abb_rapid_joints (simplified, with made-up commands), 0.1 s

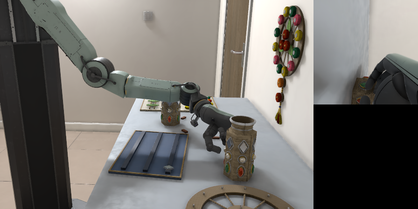R joints -50 32 53 -66 -53 14, 683 409 38, 62 -57 -54, 71 70 9, 6, tips 22 38 128, 24 75 130, 8 52 89, -13 48 79. Torso joints 644. Camera 1261 -188 431, -82 50 -29, 52 85 1
MoveAbsJ [-49.6,32.2,52.9,-65.7,-52.7,14.0], v10, fine, tool0;
g_MoveTo 6.1;
Set_thumb [22.0,38.3,128.4];
Set_index [23.7,74.8,130.4];
Set_middle [8.4,52.2,88.9];
Set_ring [-13.5,48.4,79.5];
Set_torso [643.7];

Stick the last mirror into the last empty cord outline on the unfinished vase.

MoveAbsJ [-48.9,29.8,60.4,-58.6,-57.1,14.4], v300, fine, tool0;
g_MoveTo 6.0;
Set_thumb [22.0,39.1,128.5];
Set_index [23.7,75.5,130.3];
Set_middle [8.4,52.2,89.1];
Set_ring [-13.5,48.4,79.9];
